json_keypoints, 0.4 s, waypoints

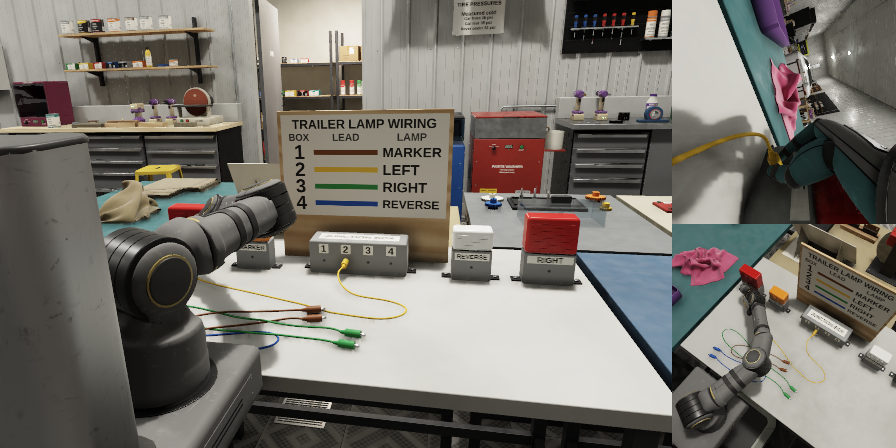R 622 267 40, 47 20 -86, 2 97 24, 2, tips 14 29 105, 13 50 105, 6 37 53. Base. Camera -447 -358 463, 94 20 -29, 21 -98 -3
{"arm": {"points": [564.7, 242.7, 143.0, 621.3, 256.6, 37.5, 621.8, 277.8, 42.8], "thumb": [14.2, 29.3, 104.6], "index": [13.1, 50.2, 105.4], "middle": [5.9, 37.4, 53.3]}, "base": [0.0, 0.0, 0.000]}

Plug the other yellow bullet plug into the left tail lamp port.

{"arm": {"points": [563.7, 243.1, 142.3, 620.9, 254.3, 36.7, 621.6, 279.5, 42.9], "thumb": [14.5, 26.0, 104.9], "index": [13.0, 53.1, 105.8], "middle": [5.8, 37.4, 53.9]}, "base": [0.2, 0.0, 0.000]}
